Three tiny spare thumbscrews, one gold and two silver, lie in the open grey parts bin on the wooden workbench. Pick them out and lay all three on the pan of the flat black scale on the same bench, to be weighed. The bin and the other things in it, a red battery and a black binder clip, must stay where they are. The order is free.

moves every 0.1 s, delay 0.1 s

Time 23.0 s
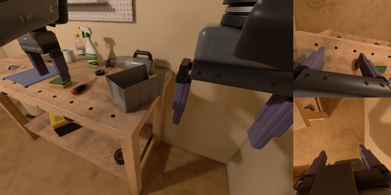C536 R528537281500600500592500462094e563501213 L428544340500600500408500538094e452507269

hold
R500499500 L500499500
R500496500e500496500 L500496500e500496500
R500492500e500492500 L500492500e500492500
R500489500e500488500 L500489500e500488500
R500486500e500485500 L500486500e500485500
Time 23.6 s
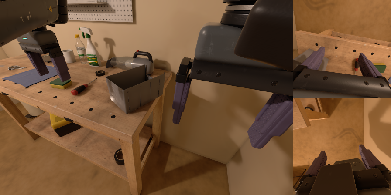C536 R528536281500600500592500462094e563500213 L428544340500600500408500538094e452506269

R500482500e500481500 L500482500e500482500
R500479500e500480500 L500478500e500480500
R500476500e502480500 L500476500e501480499
R500476500e502481500 L500476500e501480499
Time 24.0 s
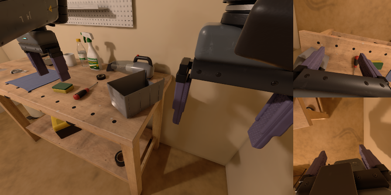C536 R528536281500600500592500462094e563501213 L428544340500600500408500538094e453506269

R500478500e501481500 L500478500e501481500
R500480500e500480500 L500479500e500480500
R500480500e500480500 L500481500e500480500
R500480500e500480500 L500480500e500480500
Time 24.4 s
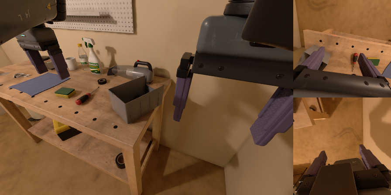C536 R528535281500600500592500462094e564501213 L428543340500600500408500538094e453506269

R500481500e499480500 L500481500e499480501
R500481500e500480500 L500481500e499480500
R500481500e500480500 L500481500e499480500
R500480500e500480500 L500479500e500480500
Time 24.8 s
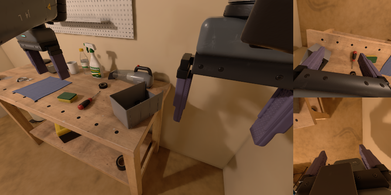C536 R528535281500600500592500462094e564501213 L428543340500600500408500538094e453506269

R500480500e500480500 L500480500e500480501
R500479500e500480500 L500479500e500480500
R500479500e500480500 L500480500e500480500
R500480500e500480500 L500480500e500480501
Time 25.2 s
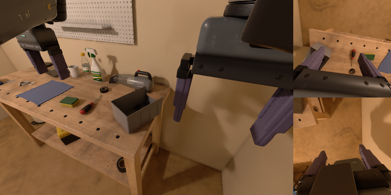C536 R529535281500600500592500462094e564500213 L428542340500600500408500538094e453505269

R500481500e499480500 L500481500e500480501
R500480500e500480500 L500480500e500480500
R500480500e500480500 L500480500e500480500
R500481501e500480500 L500480500e499480500
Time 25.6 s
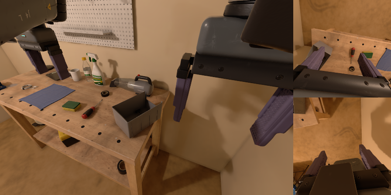C536 R528535281500600500592500462094e564501213 L428543340500600500408500538094e453506269

R500480500e500480500 L500480500e500480500
R500480500e500480500 L500480500e500480500
R500480500e500480500 L500480500e500480500
R500481500e500480500 L500481500e499480500
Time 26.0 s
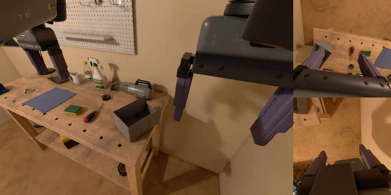C536 R529535281500600500592500462094e564500213 L428543340500600500408500538094e453505269

R500481500e500480500 L500481500e500480500
R500480500e500480500 L500480500e500480501
R500479500e500480500 L500479500e500480500
R500480500e500480500 L500480500e500480500
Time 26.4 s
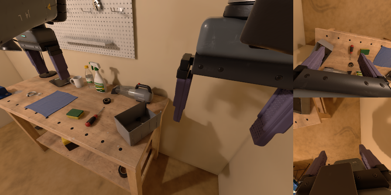C536 R529535281500600500592500462094e564500213 L428543340500600500408500538094e453505269

R500480500e500480500 L500481500e500480500
R500480500e500480500 L500480500e500480500
R500480500e500480500 L500480500e500480500
R500481500e500480500 L500480500e500480500
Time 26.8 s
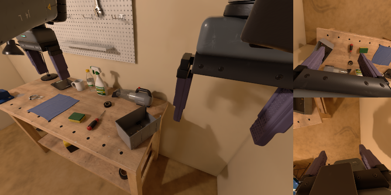C536 R529535281500600500592500462094e564501213 L428543340500600500408500538094e453506269

R500481500e499480500 L500481500e499480501
R500483500e498479500 L500483500e499480501
R500486500e497480500 L500487500e498481501
R500490500e498486500 L500491500e498487501
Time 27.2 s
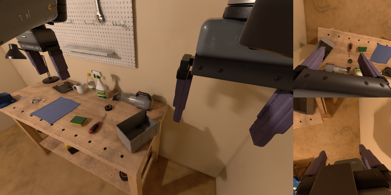C536 R529536281500600500592500462094e564501213 L428543340500600500408500538094e453506269

R500494500e500493500 L500493500e500493500
hold
hold
hold
